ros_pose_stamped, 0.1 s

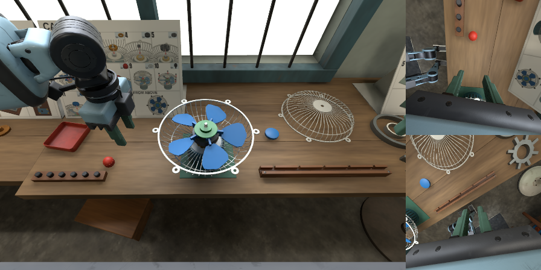R 422 -393 997, 0 0 -100, -33 -94 0, 21. L 483 190 914, 0 0 -100, 99 -13 0, 44. Base. Head 0 52. Camera 203 0 1261, 62 0 -79, 0 -100 0
right_pose: {position: {x: 0.4217, y: -0.3930, z: 0.9967}, orientation: {x: -0.986, y: 0.166, z: 0.002, w: 0.000}}
right_gripper: {position: 0.0209}
left_pose: {position: {x: 0.4825, y: 0.1896, z: 0.9138}, orientation: {x: 0.751, y: 0.660, z: -0.003, w: 0.001}}
left_gripper: {position: 0.0439}
base: {forward: 0.0000, left: 0.0000, turn_left: 0.000}
head: {pan: 0.000, tilt: 0.908}

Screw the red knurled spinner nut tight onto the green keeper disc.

right_pose: {position: {x: 0.4219, y: -0.3930, z: 0.9964}, orientation: {x: -0.986, y: 0.166, z: 0.003, w: 0.000}}
left_pose: {position: {x: 0.4809, y: 0.2246, z: 0.8846}, orientation: {x: 0.590, y: 0.807, z: 0.000, w: 0.000}}
base: {forward: -0.0001, left: -0.0001, turn_left: 0.000}
